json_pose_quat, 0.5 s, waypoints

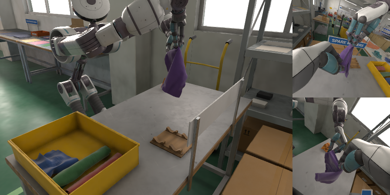R 800 28 1253, -1 0 -100, -26 97 0, 0, tips 18 49 153, 26 63 154, 5 62 154. L 723 92 1176, 6 -74 -67, -100 -9 1, 0, tips 20 -49 153, 29 -65 155, 6 -57 153. Base. Camera 1386 -961 1465, -56 71 -42, 78 62 1
{"right": {"position": [0.800, 0.028, 1.253], "rotation": [0.002, 0.131, -0.991, -0.001], "gripper": 0.000, "thumb": [0.018, 0.049, 0.153], "index": [0.026, 0.063, 0.154], "middle": [0.005, 0.062, 0.154]}, "left": {"position": [0.723, 0.092, 1.176], "rotation": [0.277, 0.676, -0.615, 0.297], "gripper": 0.000, "thumb": [0.020, -0.049, 0.153], "index": [0.029, -0.065, 0.155], "middle": [0.006, -0.057, 0.153]}, "base": [0.000, 0.000, 0.000]}

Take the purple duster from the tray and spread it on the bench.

{"right": {"thumb": [0.024, 0.077, 0.142], "index": [0.028, 0.045, 0.146], "middle": [0.007, 0.054, 0.149]}, "left": {"position": [0.732, 0.105, 1.187], "rotation": [0.264, 0.677, -0.626, 0.284], "thumb": [0.025, -0.080, 0.140], "index": [0.028, -0.041, 0.146], "middle": [0.007, -0.051, 0.149]}}
